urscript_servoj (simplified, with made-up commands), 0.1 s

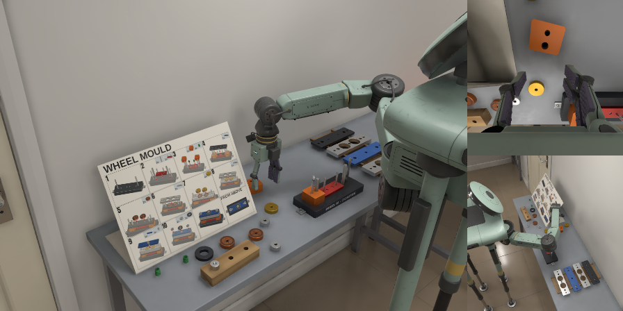R joints 50 108 -89 117 -73 83 66, 651 71 71, 0 0 -100, 0 -100 0, 69. Torso joints 618. Base. Camera -223 896 865, 67 -54 -50, -62 -78 0
servoj([0.8783, 1.8836, -1.5447, 2.0337, -1.2791, 1.4564, 1.1441])
rq_move(109)
set_torso([0.618])
set_base([0.000, 0.000, 0.0000])

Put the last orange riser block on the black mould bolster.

servoj([0.8172, 1.8829, -1.5754, 1.8916, -1.2758, 1.4710, 1.2172])
set_torso([0.617])
set_base([0.000, 0.000, -0.0001])
